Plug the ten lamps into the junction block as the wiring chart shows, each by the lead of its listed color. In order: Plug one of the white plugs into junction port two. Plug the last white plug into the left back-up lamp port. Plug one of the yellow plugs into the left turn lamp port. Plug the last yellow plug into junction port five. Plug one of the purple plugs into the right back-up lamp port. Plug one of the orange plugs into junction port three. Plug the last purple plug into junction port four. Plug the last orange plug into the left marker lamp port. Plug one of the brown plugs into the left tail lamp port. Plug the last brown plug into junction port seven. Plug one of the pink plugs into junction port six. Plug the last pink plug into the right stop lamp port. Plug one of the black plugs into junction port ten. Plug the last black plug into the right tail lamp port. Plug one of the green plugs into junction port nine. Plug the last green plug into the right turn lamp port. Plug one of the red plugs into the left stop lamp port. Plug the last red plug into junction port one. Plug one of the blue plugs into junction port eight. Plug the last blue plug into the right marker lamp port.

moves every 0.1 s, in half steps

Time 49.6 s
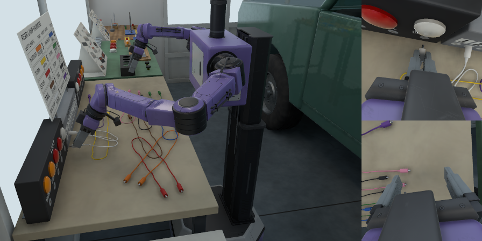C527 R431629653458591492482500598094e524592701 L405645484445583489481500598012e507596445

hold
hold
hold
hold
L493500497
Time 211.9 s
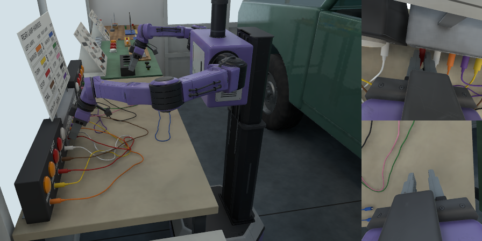C527 R431629653458590492482500598029e524590700 L396647502453588491481500598012e489585459

R497500499 L503500501500500504511
hold
hold
L502500499500500500500
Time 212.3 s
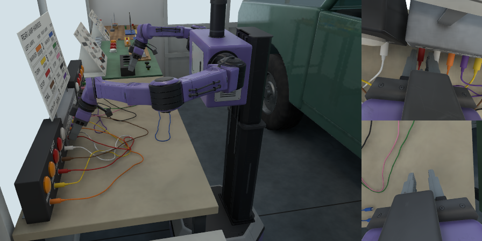C527 R430629653458591492482500598029e524590700 L396647503451587491481500598023e489585458

hold
hold
hold
hold
L512482504
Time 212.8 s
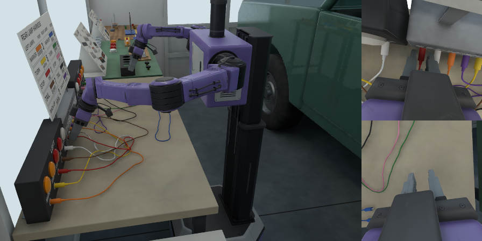C527 R430629652458591492482500598029e524590700 L396647502451587491481500598023e490585458

L527466510500502500500
R500500500 L548454525500512500500
L564456543500522500500e527482475
L573464566500534500500e527492475
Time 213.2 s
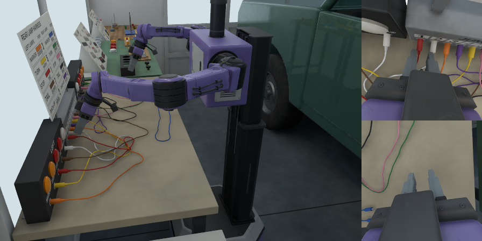C527 R430629652458591492482500598029e524590700 L403641506451587493486500599023e493581455

L577474582500544500507
L577484593500548500500
L578490598499550498500
L576492603499550498500e498502501
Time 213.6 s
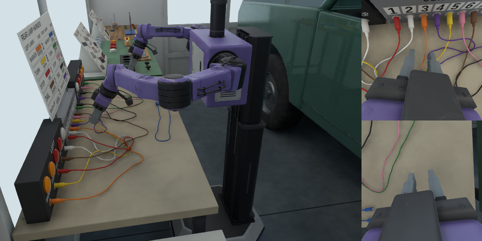C527 R430629652458591492482500598029e524590700 L416637520450587506512500599030e496580453

L576494603500550500500
L575498604502550499500
L574502603502550499500
L574504603502550499500e479508520
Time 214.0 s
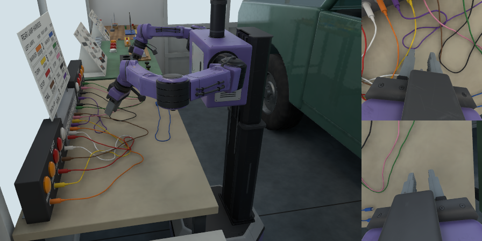C527 R430629652458591492482500598029e524590700 L428637538454587520540500592030e494581454

L574506603500550500500e476510522
L575506602500550500500e470512532
L575508602500550500500e469510533
L575510602500550500500e463512543
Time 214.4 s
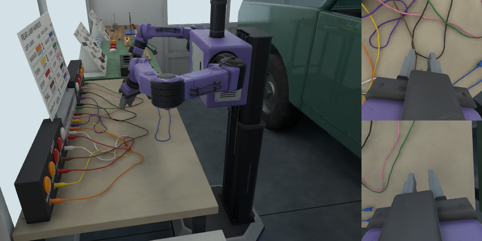C527 R430629652458591492482500598029e524590700 L441638555462587532564500576030e489582459

Re500498500 L575510602502550499500e462514546
L575512602502550499500e461518552
L575514602502550499500e460520557
L575514602500550500500e459518564
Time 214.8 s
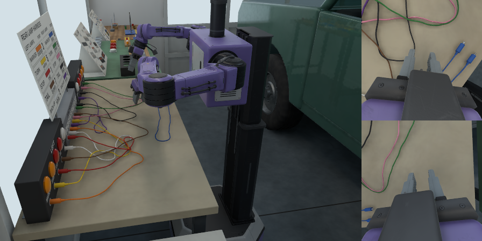C527 R430629652458591492482500598029e524590700 L453640572473587542584500555030e483585467

L573514598500550500500e462518565
L570514593500548500500e465518570
L564514583502542499500e472520561
L552512567502534499500e478514553
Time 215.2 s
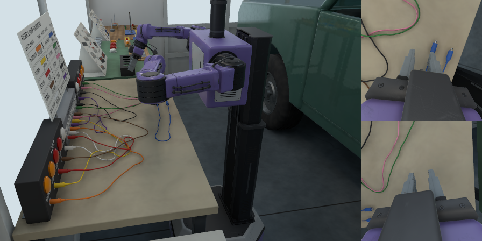C527 R430629653458591492482500598029e524591700 L465642588485587547596500529030e477588479

L538508547500524500500e485516542
L524504528500514500500e492508521
hold
hold
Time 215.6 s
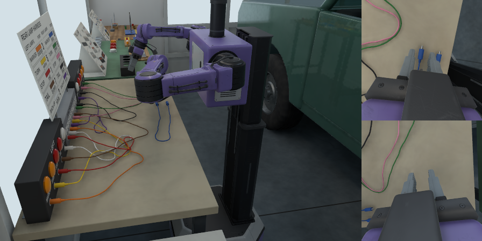C527 R430629653458591492482500598029e524590700 L470643595491587549598500519030e475589484

hold
hold
L500518500
L498534501
L498548501
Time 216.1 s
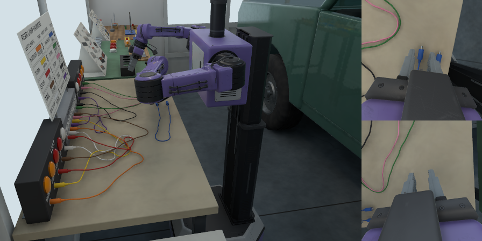C527 R430629653458591492482500598029e524590700 L470646595491587549598500519030e475590484

L498550501e502532503
L500542500
L502530499
L502516499
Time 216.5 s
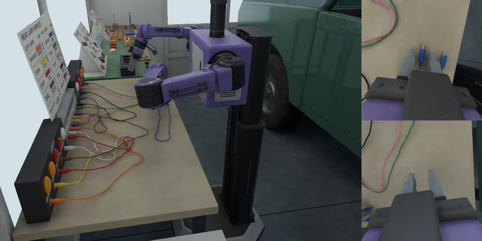C527 R430629653458591492482500598029e524590700 L470653595491587549598500519030e475595485

hold
hold
hold
L500500500500500500470
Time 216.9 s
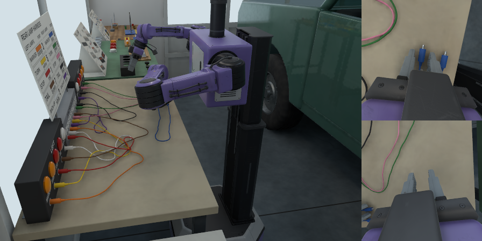C527 R430629653458591492482500598029e524590700 L470654595491587549598500519030e475595485

hold
hold
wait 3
L500498500
L496486498
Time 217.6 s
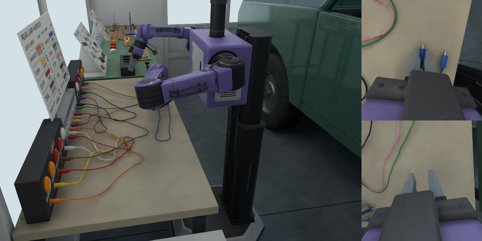C527 R430629653458591492482500598029e524590700 L470654595491587549598500519012e475595485

L491474496500498500500
L479460492500488500500
L467454487500476500500e500474493
L448452480500464500500
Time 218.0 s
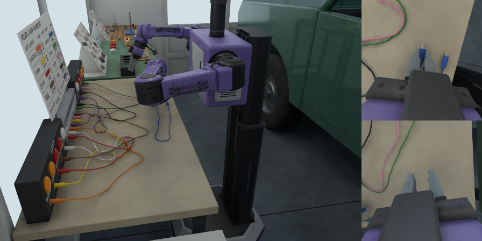C527 R430629653458591492482500598029e524590700 L466648594487587548596500527012e475591484

L435454474500458500500
L426458470500454500500
L422460468500452500500e503464489
L420466469500452500500e502468496
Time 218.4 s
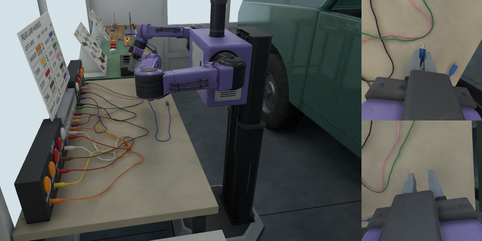C527 R430629653458591492482500598029e524590700 L454640589475587543586499551012e475585482

Re500502500 L417470466500452500500e502474499
L417474466500452500500e501472502
L416476465498452501500e499476503
L417482463499450503500
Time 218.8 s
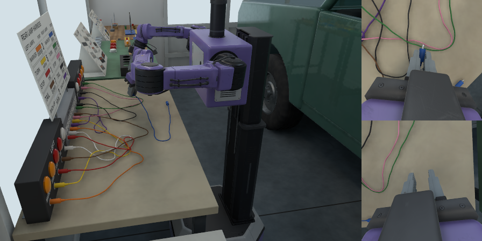C527 R430629653458591492482500598029e524590700 L440636583464587534568499573012e476581482

L416486462499452503500
L416490462500452500500e498480513
L415492463500452500500e495490519
L417496463500452500500
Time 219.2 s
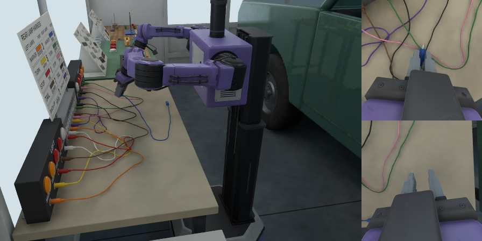C527 R430629652458591492482500598029e524590700 L426635577456587523545500589012e475578484

L416500462499452503500
L419506462501452502500
L418510461500452500500e489500537
L417516463500452500500e488508542
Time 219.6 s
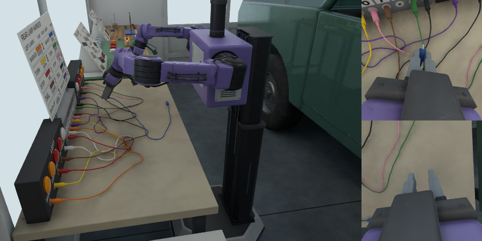C527 R430629653458591492482500598029e524590700 L412636570452587510519500598012e474576489

L420522464500452500500e489510544
L424528467499452503500e489514548
L428532469499454503500e490518553
L432538473498460501500e490528557
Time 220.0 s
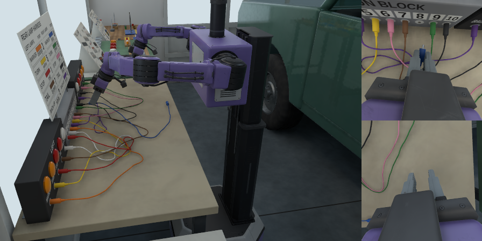C527 R430629653458591492482500598029e524590700 L399640565451587495491500600012e472579497

L435540478500470500500
L446538484
L458530488
L475518494
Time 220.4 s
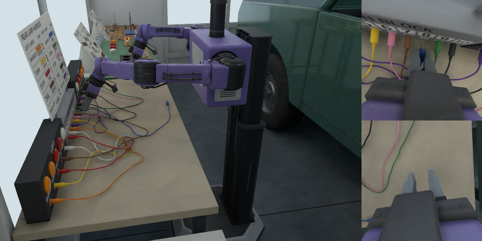C527 R430629653458591492482500598029e524590700 L390646562452587490481500598012e471584505

L489508497501500502500
hold
hold
hold
L495500499
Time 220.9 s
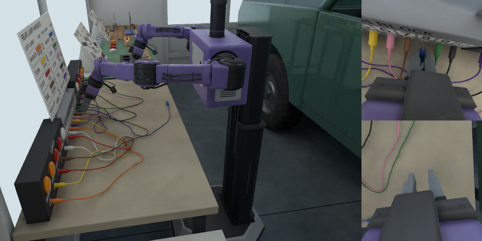C527 R430629653458591492482500598029e524590700 L389647562451587491481500598012e471584505

L487500498
L479500496
L474500495
L469500495
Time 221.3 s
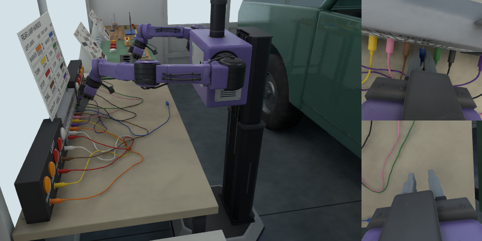C527 R430629653458591492482500598029e524590700 L386647561451587491481500598012e471585507

L468500494
L468500494
hold
hold
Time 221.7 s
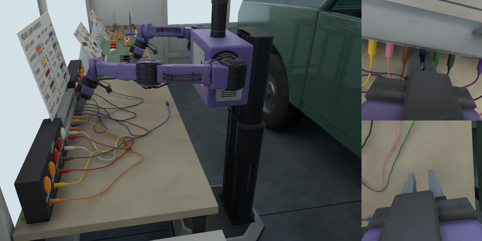C527 R431629652458590492482500598029e524590700 L384647561453588491481500598012e471586511

hold
hold
L492500498
L502500499e498498478
L503500501
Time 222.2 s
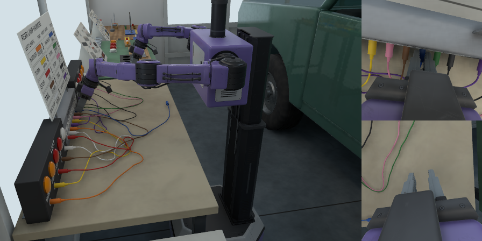C527 R431629653458591492482500598029e524590700 L384647561452587491481500598012e471586510

L503500501499500503511
hold
L503500501
hold
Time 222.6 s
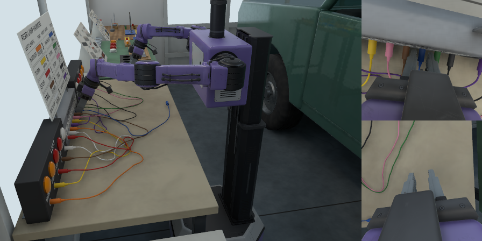C527 R430629653458591492482500598029e524590700 L385647561451587490480500598023e471586509

hold
hold
L513482502
L529466506500502500500
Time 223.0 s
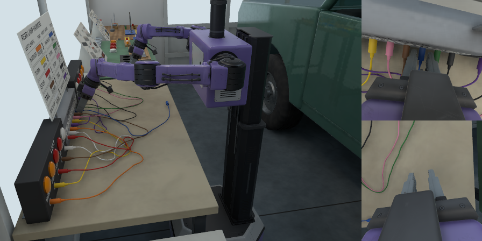C527 R430629653458591492482500598029e524590700 L386646561451587490481500598023e471586508

L550456514500512500500
L568458520500524500500e504468441
L584466527500536500500e506476433
L593474530500542500507e510482431
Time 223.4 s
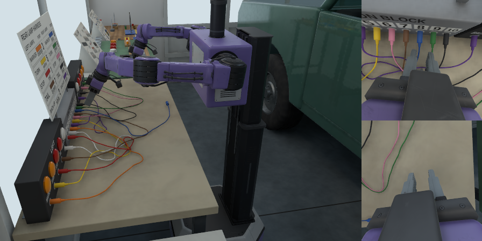C527 R430629653458591492482500598029e524590700 L397639565450586497495500600026e472580499

L599482536502548499500e511484437
L602488537501550497500e513488443
L603492539499550498500e512494451
L603496539499550498500e510502459
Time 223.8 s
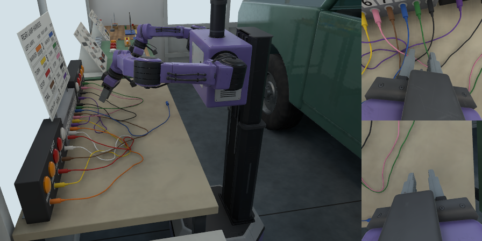C527 R430629653458591492482500598029e524590700 L414637571451587511522500597030e474578489

L604498540500550500500e511502463
L604502540502550499500e509506469
L604504540500552500500e508508474
L604504540499552498500e505512478
